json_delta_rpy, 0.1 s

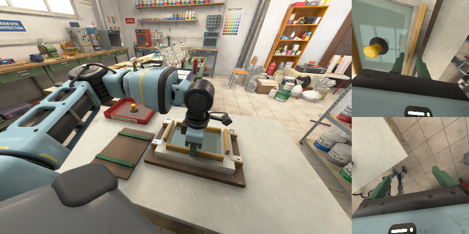R 429 -350 197, 0 0 -100, 0 -100 0, 110. L 453 155 88, 0 -1 -100, -94 -34 0, 32. Base. Camera 193 50 428, 66 46 -59, 57 -82 0

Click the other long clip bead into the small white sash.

{"left": {"position": {"x": 0.1, "y": 0.0, "z": -0.5}}}
